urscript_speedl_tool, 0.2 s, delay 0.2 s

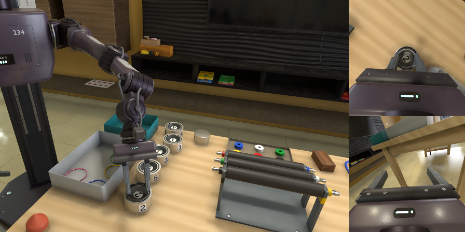R -569 619 626, 98 7 20, 19 21 -96, 110. L -80 473 495, 13 85 -51, -97 0 -26, 41. Camera 1283, 2 46 89, 100 -4 0

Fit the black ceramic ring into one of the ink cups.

speedl(in_tool([0.000, 0.000, 0.000, 0.00, 0.00, 0.00]), a=5) # right
rq_move(0) # right
speedl(in_tool([-0.012, 0.001, 0.009, 0.00, 0.00, 0.00]), a=5) # left
rq_move(155) # left
